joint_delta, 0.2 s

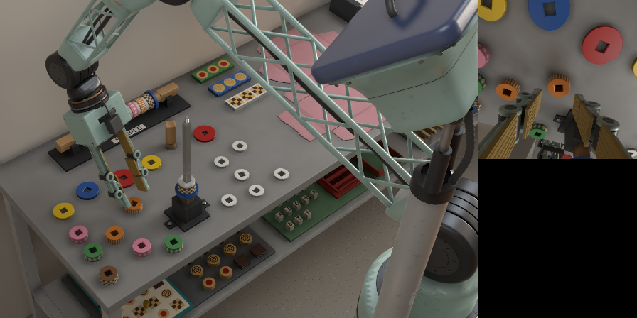R joints -16 57 89 1 60 2, 722 201 64, -43 -10 -90, 23 -97 0, 54. Torso joints 151. Base. Camera -367 886 1463, 51 -48 -71, -65 -76 4

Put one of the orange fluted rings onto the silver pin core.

R500502503501494499500 B500500500
